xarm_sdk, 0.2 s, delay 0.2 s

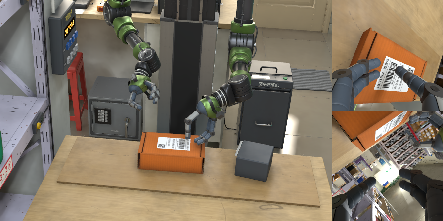R 450 -112 174, 93 34 -12, -23 82 52, 39, tips 0 -29 146, 12 28 147, -12 28 147. L 562 69 114, 39 -40 -83, 28 -81 52, 25, tips 0 22 146, 12 -21 147, -12 -20 147. Base. Camera 2180 101 1116, -87 -7 -49, -10 99 4
right.set_servo_cartesian([450.5, -112.4, 173.8, 102.8, 57.5, 120.9])
right.set_gripper_position(265)
right.move_thumb(0.0, -28.7, 145.8)
right.move_index(11.5, 28.0, 147.1)
right.move_middle(-11.5, 27.7, 146.9)
left.set_servo_cartesian([562.2, 69.3, 113.7, 147.9, -11.7, 26.6])
left.set_gripper_position(167)
left.move_thumb(0.0, 21.6, 145.7)
left.move_index(11.5, -20.5, 146.5)
left.move_middle(-11.5, -20.2, 146.8)
base.move(0.0, 0.0, 0.0)

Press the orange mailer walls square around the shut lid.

right.set_servo_cartesian([450.6, -112.6, 173.8, 102.8, 57.5, 120.9])
right.set_gripper_position(264)
right.move_thumb(0.0, -28.0, 145.7)
right.move_index(11.5, 28.1, 147.0)
right.move_middle(-11.5, 27.0, 146.9)
left.set_servo_cartesian([562.3, 69.0, 106.1, 147.9, -11.7, 26.4])
left.set_gripper_position(175)
left.move_thumb(0.0, 21.8, 145.8)
left.move_index(11.5, -21.2, 147.2)
left.move_middle(-11.5, -20.6, 146.3)
